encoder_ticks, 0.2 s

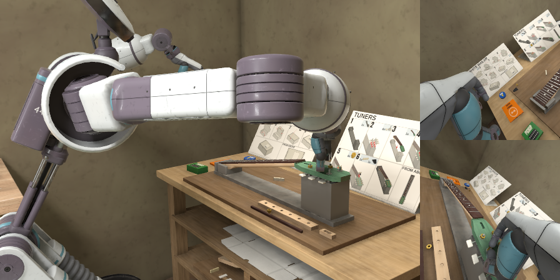R joints 132 60 -113 109 98 -37 -7, 722 -209 170, 4 5 -100, 63 77 6, 0, tips 24 44 133, 27 72 136, 9 54 87. L joints 115 97 -67 121 85 -73 26, 561 517 352, 1 0 -100, -100 0 -1, 42, tips 22 -16 147, 21 -101 148, 9 -55 93. Torso joints 425. Base. Camera -19 -1274 566, 33 92 -23, 94 -35 -4
3555,2736,761,3285,3166,1624,1965,0,24,44,133,27,72,136,9,54,87,3354,3152,1286,3427,3014,1222,2344,42,22,-16,147,21,-101,148,9,-55,93,425,0,0,2048

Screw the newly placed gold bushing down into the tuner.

3604,2734,697,3336,2962,1642,2275,1,25,51,130,28,65,132,9,54,83,3353,3152,1285,3427,3013,1223,2345,42,21,-16,147,21,-101,148,9,-55,92,426,0,0,2048
